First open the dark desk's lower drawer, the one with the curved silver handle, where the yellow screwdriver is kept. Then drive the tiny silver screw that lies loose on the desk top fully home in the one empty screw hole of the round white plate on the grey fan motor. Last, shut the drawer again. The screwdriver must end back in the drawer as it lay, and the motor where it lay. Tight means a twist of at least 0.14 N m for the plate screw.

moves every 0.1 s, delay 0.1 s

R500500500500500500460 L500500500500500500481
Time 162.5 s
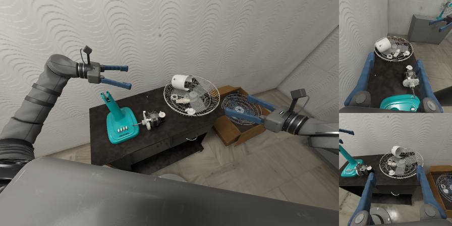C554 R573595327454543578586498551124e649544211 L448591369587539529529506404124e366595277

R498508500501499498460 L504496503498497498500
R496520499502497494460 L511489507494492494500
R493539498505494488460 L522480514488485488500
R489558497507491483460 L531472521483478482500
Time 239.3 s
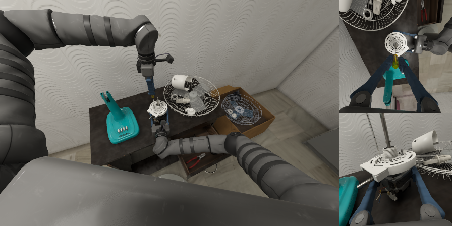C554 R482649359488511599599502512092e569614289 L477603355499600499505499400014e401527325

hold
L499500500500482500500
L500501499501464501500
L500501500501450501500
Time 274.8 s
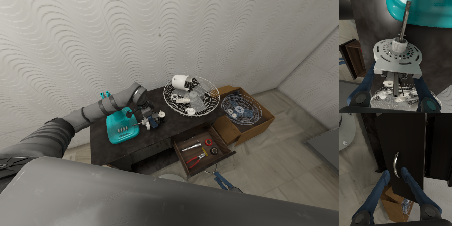C554 R578717272467556576479417551035e629605203 L473657344518598505462502593075e389602301

L500500499e501500501
hold
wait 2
R497505507
R493511515
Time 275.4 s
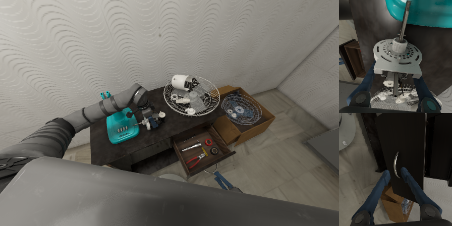C554 R578717272467556576479417551035e629605203 L473658345517598505462502593075e390603301

R490515522
R490516523500499499465 L500503499499500500530
R493512517
hold
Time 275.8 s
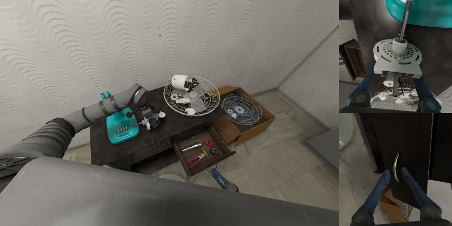C554 R575722279467555576478417551035e626610205 L473658345517598505462502593075e390603301

R499503503500500500500
hold
L500501500
R500498500
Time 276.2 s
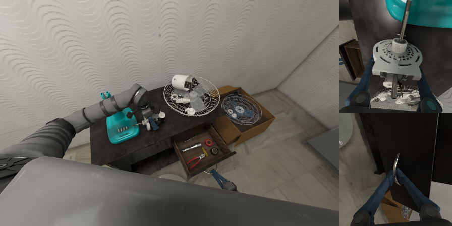C554 R575723280467556576478417551000e624612207 L473658344517598504462503593105e390603301

hold
hold
hold
R498498505 L498489499
R495498511 L496477499
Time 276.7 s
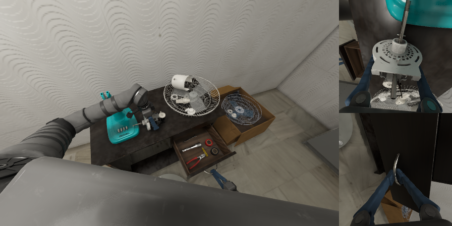C554 R574723280467556576478417551000e624612207 L473658344517598504462503593105e390603301

R490498522 L493459499
R486498532 L490446498
R481498543 L488436498
R478498550 L488432497
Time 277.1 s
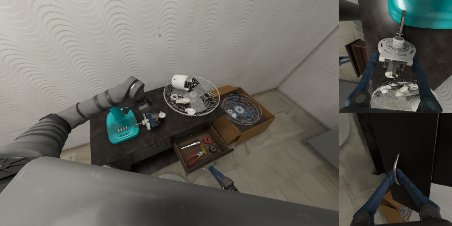C554 R572723287467556576478417551000e623614209 L471645344517598505462502593105e387598303

R475498556 L488432497
R475498557 L488433497
R475497557 L490442497
R475497557 L492454497
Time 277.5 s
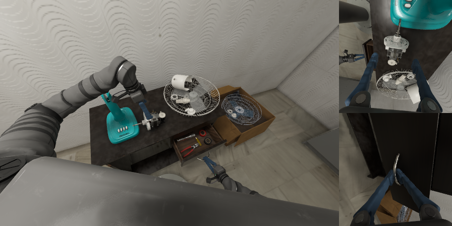C554 R564723305467556576478417551000e618619215 L467624343517598505462502593105e384587307

R474497557 L495471498
R475497557
R477497551
R480497544
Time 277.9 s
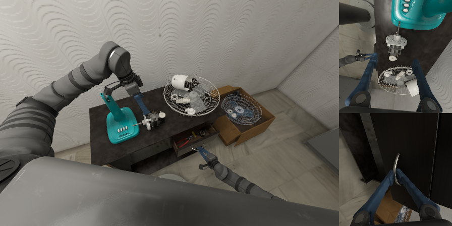C554 R556723323467556576478417551000e610626223 L466614342517598505462502593105e382580310

R484497534
R488497527e490504521
R491497520e496501520
R493497516e498499518
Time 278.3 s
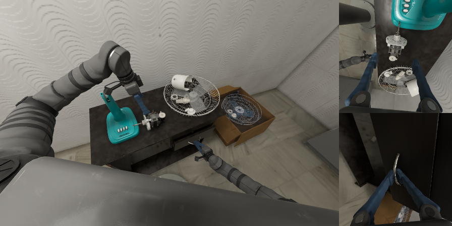C554 R551723334467556576478417551000e604630231 L466614342517598504462503593105e382580310

R494497512e499499513
R495497510
R496497508
R496497507
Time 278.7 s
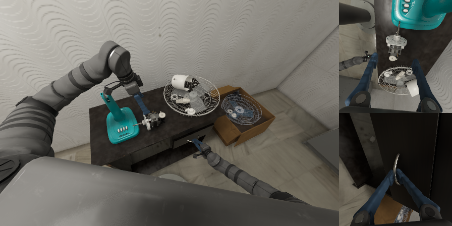C554 R550723338467556576478417551000e603630236 L466614342517598504462503593105e382580310

R497497507
R497497507
R497497505
hold
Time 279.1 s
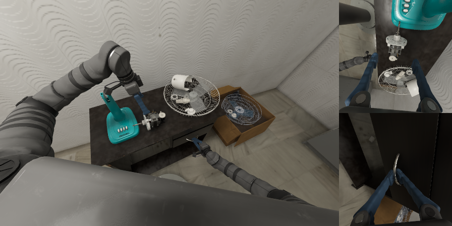C554 R549723340467556576478417551000e602630238 L466614342517598504462503593105e382580310

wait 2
R499497502
R498497504
hold
R498497503
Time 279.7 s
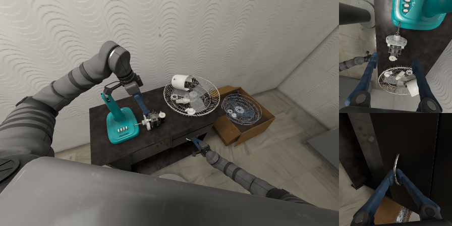C554 R548723341467556576478417551000e601630238 L466614342517598504462503593105e382580310

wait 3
R498497503
R498497504
R498497505
hold
hold
R500500500500500500500
hold
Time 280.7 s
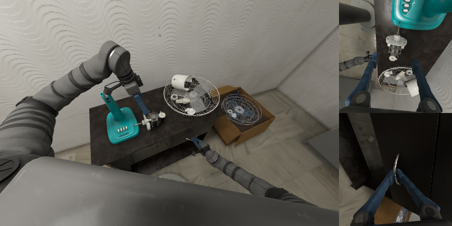C554 R548723341467556576478417551000e601630239 L466614342517598504462503593105e382580310

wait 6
R500500500500500500534
hold
hold
hold
hold
